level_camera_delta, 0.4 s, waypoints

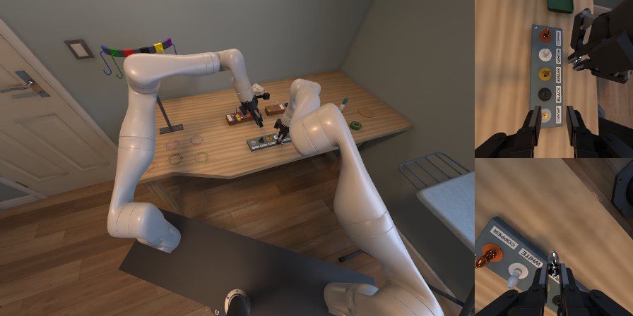R 225 650 595, -8 99 11, -49 6 -87, 13. L 107 563 639, 43 89 -11, 30 -26 -92, 31. Camera 717, 0 81 59, 100 0 0

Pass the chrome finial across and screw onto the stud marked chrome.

R493495499514469501487 L504501499497497501500
